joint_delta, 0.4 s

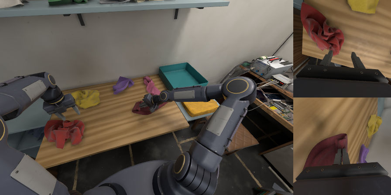R joints 42 42 47 112 -23 14 42, 518 -120 824, 42 60 -68, 39 55 73, 3. L joints -34 25 -46 90 -2 69 6, 467 276 940, 0 0 -100, 25 -97 0, 60. Torso joints 409. Base. Camera 49 -22 1422, 65 -19 -73, -28 -96 0

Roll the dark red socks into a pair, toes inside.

R517507508506497493489501 B500500500
